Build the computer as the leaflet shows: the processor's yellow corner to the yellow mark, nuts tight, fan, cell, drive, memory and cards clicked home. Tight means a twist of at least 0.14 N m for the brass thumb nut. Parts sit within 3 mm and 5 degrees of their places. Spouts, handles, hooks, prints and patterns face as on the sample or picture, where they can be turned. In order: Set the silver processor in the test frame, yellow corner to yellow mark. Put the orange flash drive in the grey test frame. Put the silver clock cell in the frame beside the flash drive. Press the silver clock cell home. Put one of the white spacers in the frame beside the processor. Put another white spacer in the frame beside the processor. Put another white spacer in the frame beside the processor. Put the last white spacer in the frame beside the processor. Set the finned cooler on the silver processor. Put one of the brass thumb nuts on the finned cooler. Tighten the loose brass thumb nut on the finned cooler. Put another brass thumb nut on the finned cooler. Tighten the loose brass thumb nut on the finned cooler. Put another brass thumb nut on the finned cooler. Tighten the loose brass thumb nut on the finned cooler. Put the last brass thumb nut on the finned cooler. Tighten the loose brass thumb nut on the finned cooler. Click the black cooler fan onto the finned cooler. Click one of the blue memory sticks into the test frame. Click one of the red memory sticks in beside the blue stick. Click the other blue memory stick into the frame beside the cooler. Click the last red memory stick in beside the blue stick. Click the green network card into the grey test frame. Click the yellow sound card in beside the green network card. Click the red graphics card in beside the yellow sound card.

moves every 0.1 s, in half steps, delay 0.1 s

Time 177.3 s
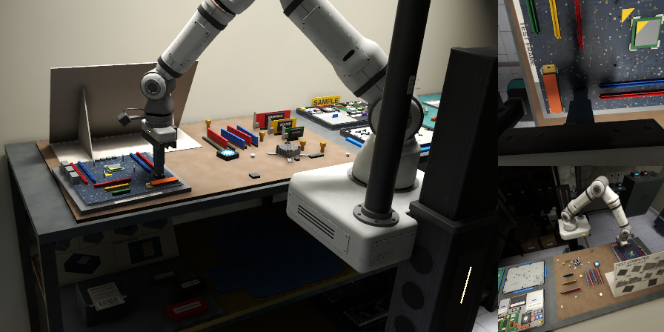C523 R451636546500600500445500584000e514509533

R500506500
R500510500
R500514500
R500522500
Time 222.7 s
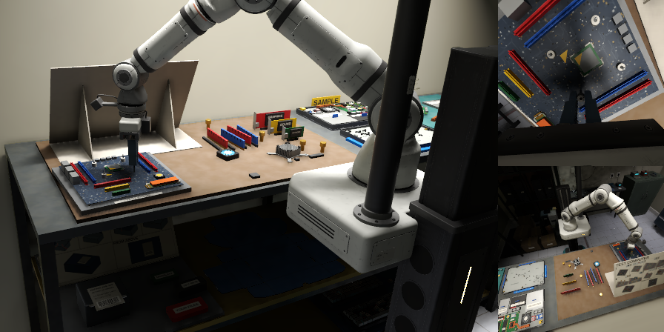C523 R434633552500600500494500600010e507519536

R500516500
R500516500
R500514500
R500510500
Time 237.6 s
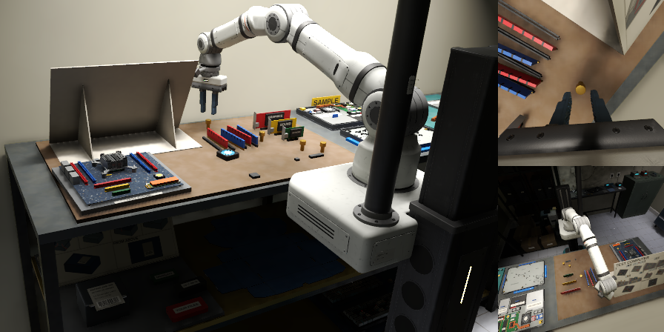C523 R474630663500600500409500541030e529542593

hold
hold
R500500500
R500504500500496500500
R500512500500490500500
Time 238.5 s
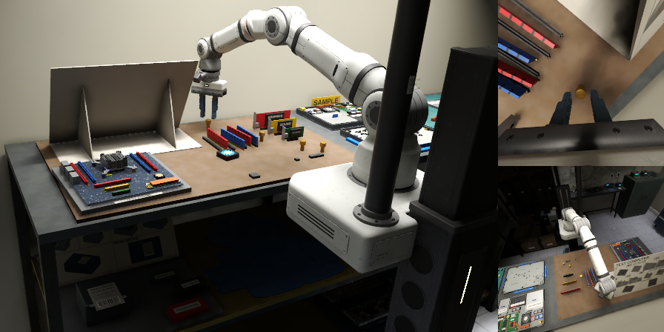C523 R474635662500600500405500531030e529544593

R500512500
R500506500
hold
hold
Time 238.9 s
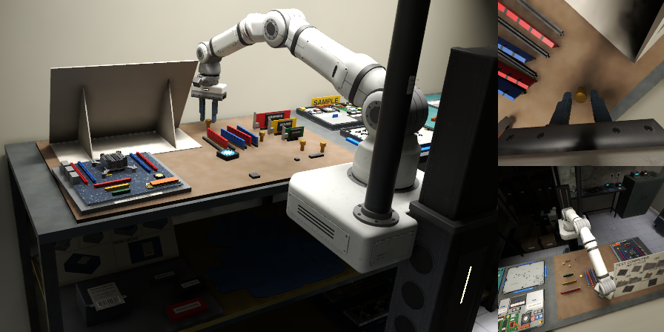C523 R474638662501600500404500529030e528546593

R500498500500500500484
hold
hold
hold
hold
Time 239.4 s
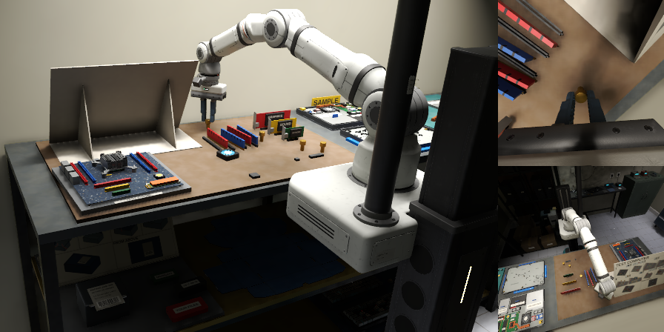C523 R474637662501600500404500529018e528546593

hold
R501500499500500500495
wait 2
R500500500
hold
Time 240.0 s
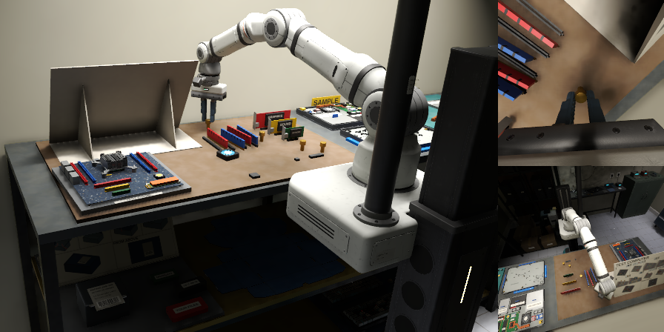C523 R474637662500600500404500529018e528546593

R500498500
R500486500
R501470499
R504448496
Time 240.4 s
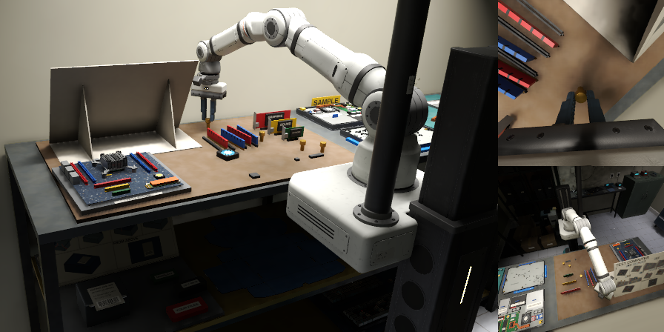C523 R474636662501600500404500529018e528545593

R508434489500498500500
R519436469500494500500
R533448446500490500500
R549454425500486500500
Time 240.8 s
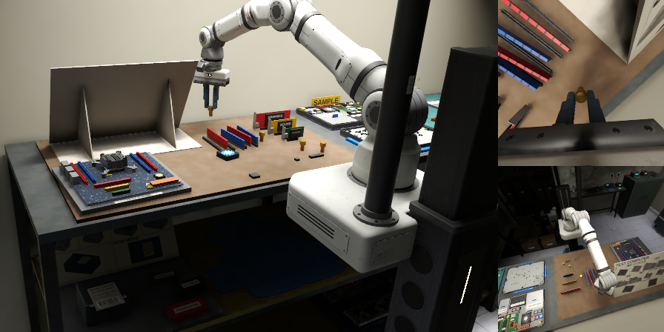C523 R477623658500600500403500526018e531534590

R560454407500484500500
R567454397497482500500
R565454396499482499500
R553460398499480499500
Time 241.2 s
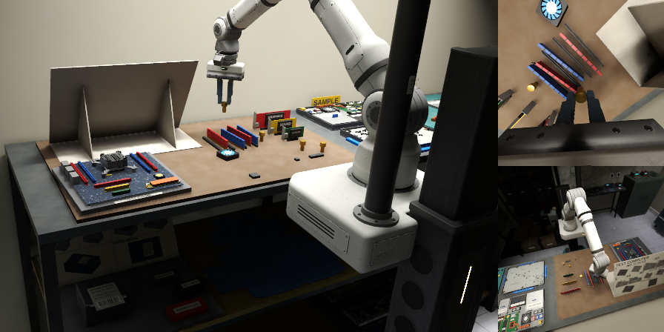C523 R490613638500600500401500514018e540510577

R531468399499478499500
R496480401499478499500
R459492404499476499500
R431504407499472499500
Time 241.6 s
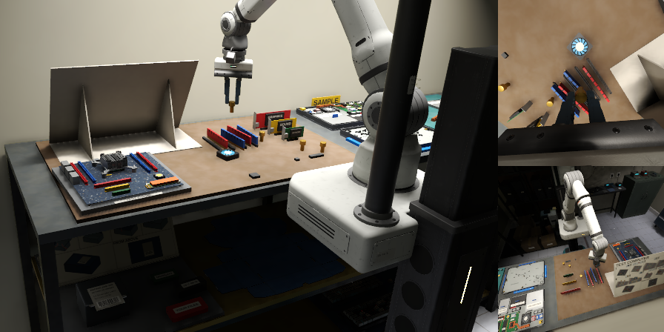C523 R493607616500600501400500498018e547496562

R416510409499472501500
R407512409499472501500
R407510409499472501500
R407510409500470500500
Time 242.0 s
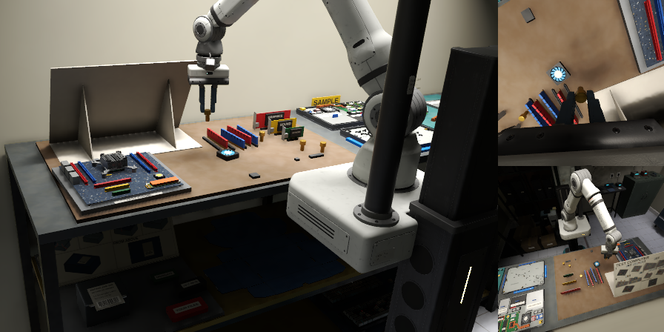C523 R475609597500600500403501477018e539496554

R407510409500470500500
R407510409499472501500
R407512409499472501500
R407510409499472501500
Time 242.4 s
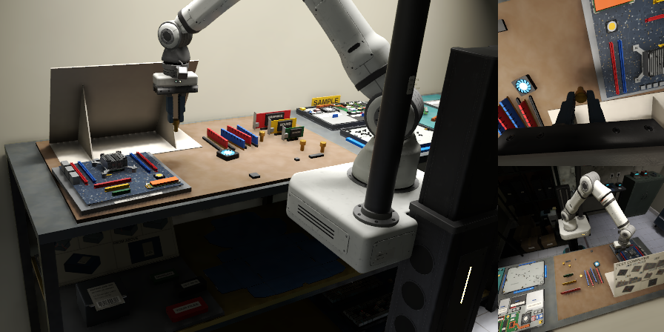C523 R455612577501600500410501457018e528501546

R407510409499472501500
R409510410499472501500
R411512410500472500500
R414512413500474500500
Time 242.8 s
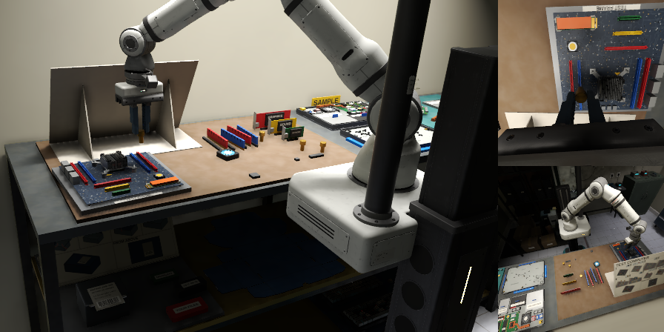C523 R435614558501600500421500438018e516509538

R420512422499476501500
R439518440500480503500
R459526459500488503500
R480532480499494501500
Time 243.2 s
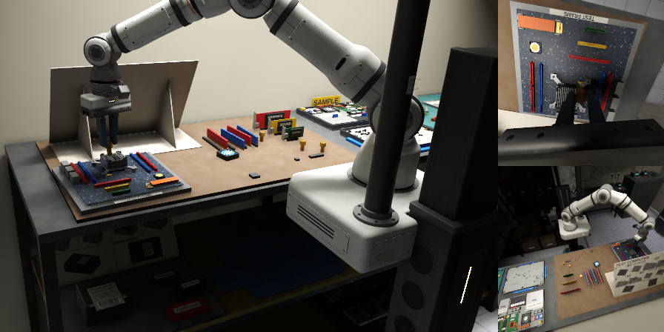C523 R419618543500600500432501426018e505520531

R493534493
R500526500
R500516500
hold
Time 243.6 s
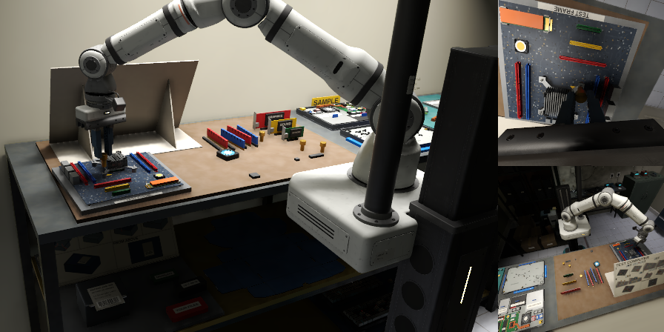C523 R418624541500600500434500425018e502525530

R500502500
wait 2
R500502500
R500504503499500501500
R499506501497500503500
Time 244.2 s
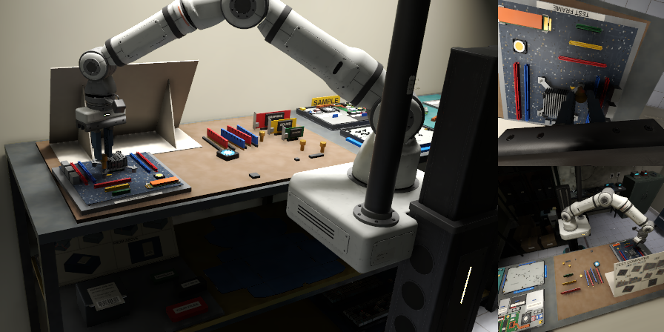C523 R417625541500600500434500425018e501526530

R499508501496500504500
R500508500
R500508500
R500506500
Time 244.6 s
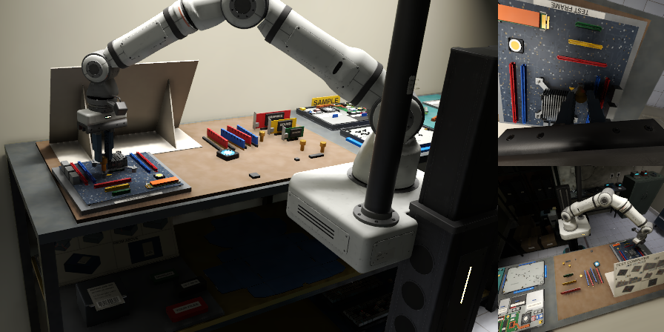C523 R417627541498600498434497425018e501526531

R500506500
hold
R500504500
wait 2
R500504500500524500500
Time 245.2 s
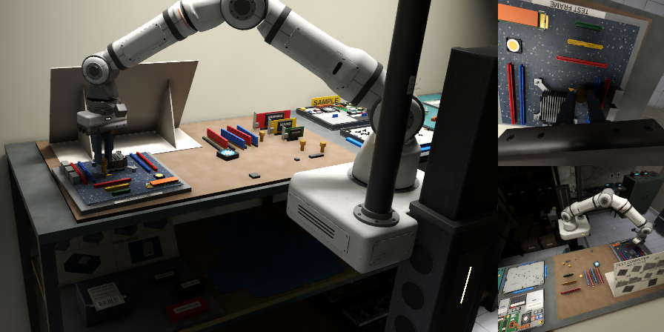C523 R417628541498600498434497425018e501526531

R500504500499550499500
R500504500499576499500
R500504500497596497500
R500504500497606497500
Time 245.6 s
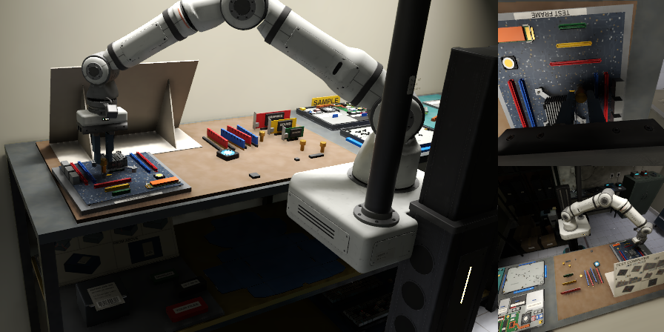C523 R417628541497600498413497451018e501526531

R500504500497608497500
R500504500497608497500
R500504500497608497500
R500504500497610497500
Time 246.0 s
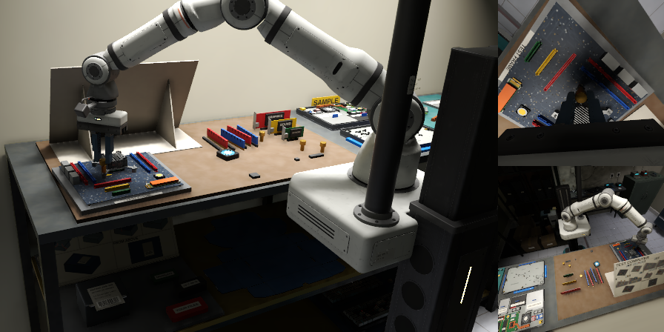C523 R417628541497600498404498527018e501526531

R501504499497610497500
R500504500497608497500
R500504500497608497500
R500504500497608497500
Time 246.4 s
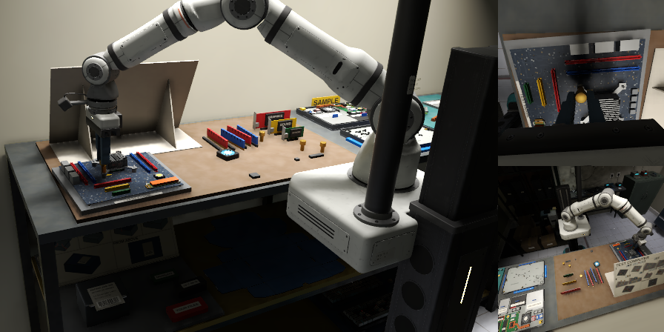C523 R417628541497600498452500588018e501526531

R501502499496608499500
R501502499496608499500
R501502499494608497500
R501502499494606497500
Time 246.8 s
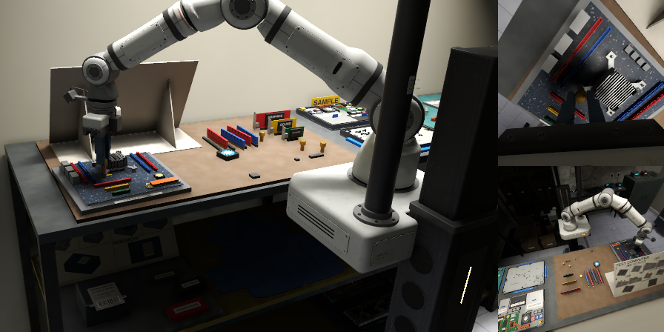C523 R417628541497600499530502595018e501526530

R501502499496606499500
R501502499497608497500
R501502499497608497500
R501502499496606499500
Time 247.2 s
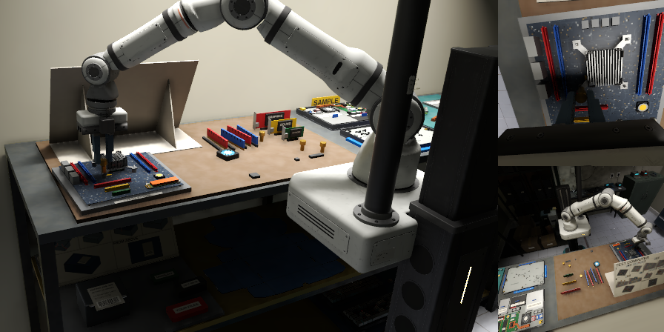C523 R417628541498600498589503545018e501526531

R501502499496606499500
R501502499497608497500
R501502499497608497500
R501502499497606497500
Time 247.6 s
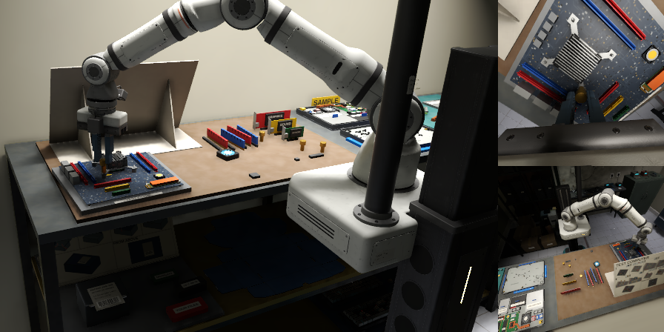C523 R417628541498600498595502468018e501526531

R501502499497606497500
R500502500497608497500
R500502500496602499500
R500502500496574499500
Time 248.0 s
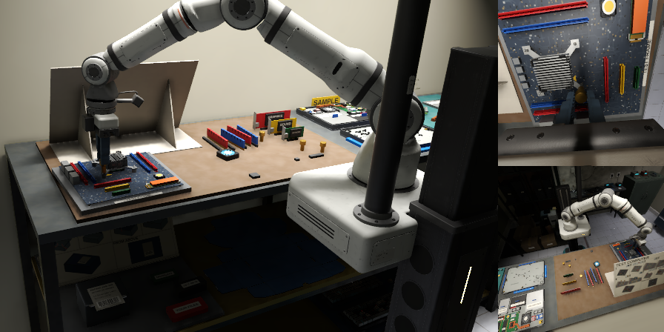C523 R417628541498600498543499410018e501526531

R500502500499542499510
R500502500499520499508
hold
R500498500500500500500
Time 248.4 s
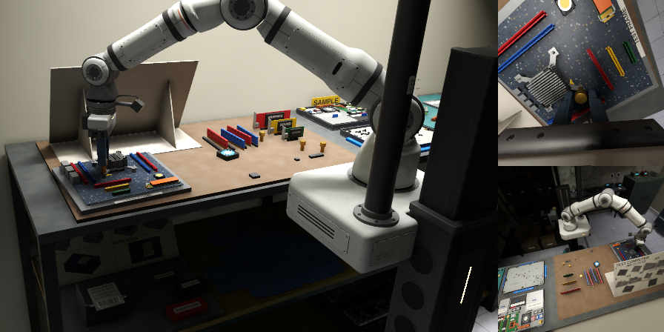C523 R417629541498600498506498400028e501527531

R501498499500496500500
R501498499501476501500
R500500500501452501500
R500500500501422501500
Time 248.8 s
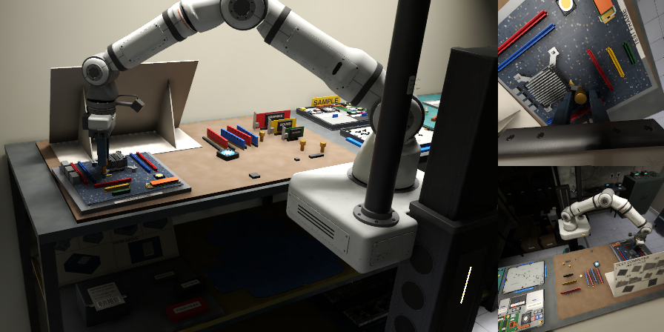C523 R417628541498600498513498401026e501526531

R500500500503400503500
R500500500503390503500
R500498500503388503500
R500500500504388501500
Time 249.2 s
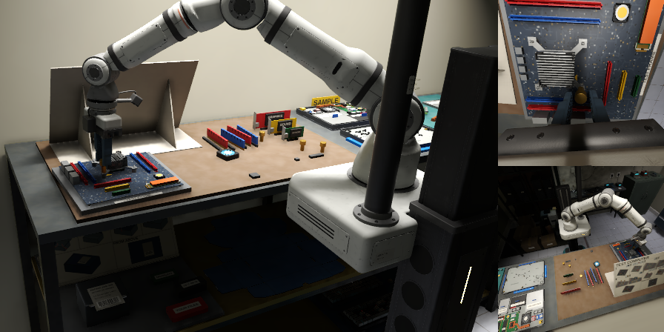C523 R417628541497600498573500431026e501526531

R501500501504388501500
R501500499501386501500
R500498500501386501500
R500500500503388503500
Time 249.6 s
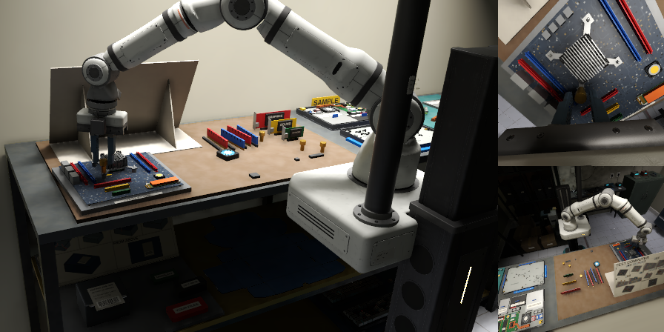C523 R417628541498600498600502508026e501526531

R500500500503388503500
R500500500503388503500
R500500500503388503500
R500500500504388501500
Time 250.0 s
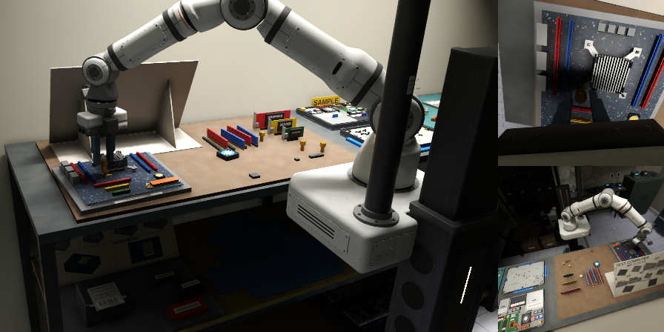C523 R417628541497600498561503580026e501526531

R500498500504388501500
R501498499503388503500
R500500500501388501500
R501500501503388503500
